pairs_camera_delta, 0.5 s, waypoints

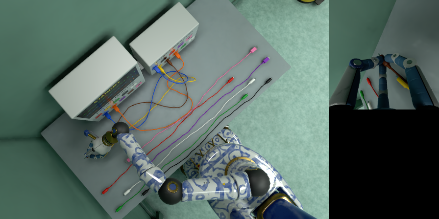R -355 212 1187, -68 49 55, 49 -26 83, 8, tips 0 -10 144, 12 3 145, -12 3 145. Base. Camera 1274, 0 -8 -100

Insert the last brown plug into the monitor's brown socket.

position x=+115 y=-90 z=-12 rotation rx=-0.3 ry=+1.1 rz=+31.7 grip=-8 thumb thumb_x=+0 thumb_y=+0 thumb_z=+1 index index_x=-12 index_y=-2 index_z=-6 middle middle_x=+12 middle_y=-2 middle_z=-5 | base forward=+0 left=+0 turn_left=+0.0
